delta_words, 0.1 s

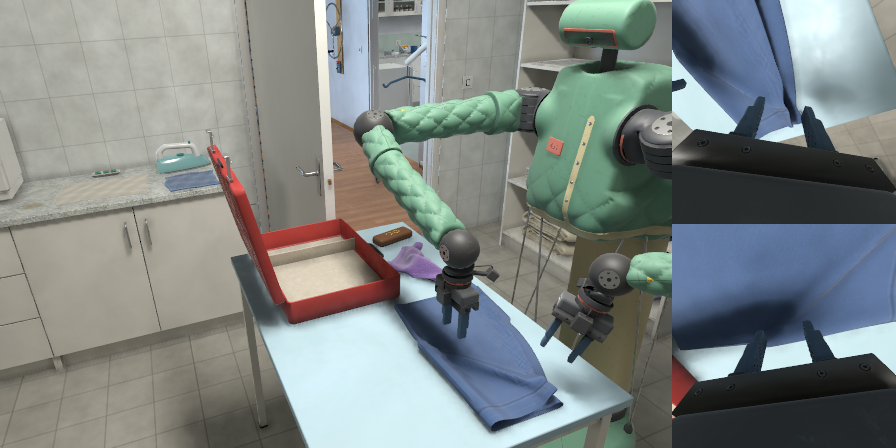R 254 714 966, 0 100 0, 36 0 -93, 51. L 463 713 869, -37 93 7, 80 35 -48, 52. Base. Camera 808, -2 41 91, 100 4 0

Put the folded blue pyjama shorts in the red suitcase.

R left 7 down 3 near 2 tipaway 0 open 2 L left 7 up 1 away 22 tipnear 3 cw 5 tipright 4 open 2 B500500500
